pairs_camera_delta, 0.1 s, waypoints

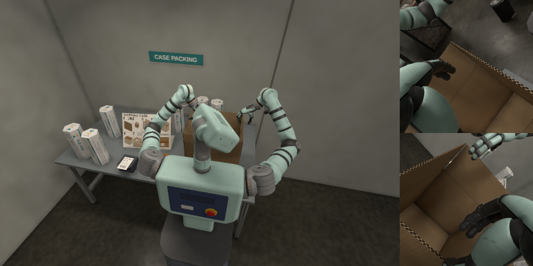R 262 -66 1101, 0 77 64, -98 -14 16, 38, tips 13 14 104, 18 65 106, 4 65 105. L 4 -59 1101, -1 77 64, -92 -25 29, 81, tips 13 31 89, 18 -110 90, 4 -110 91. Base. Camera 1157, 0 -77 -64

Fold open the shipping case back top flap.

R: position x=+0 y=+24 z=+19 rotation rx=-0.2 ry=-0.1 rz=+0.0 grip=+1 thumb thumb_x=+0 thumb_y=+0 thumb_z=+0 index index_x=+0 index_y=+0 index_z=+0 middle middle_x=+0 middle_y=+0 middle_z=+0 | L: position x=+84 y=+46 z=-11 rotation rx=-0.3 ry=-0.2 rz=-0.2 thumb thumb_x=+0 thumb_y=+0 thumb_z=+0 index index_x=+0 index_y=+0 index_z=+1 middle middle_x=+0 middle_y=+0 middle_z=+0 | base forward=+0 left=+0 turn_left=+0.0
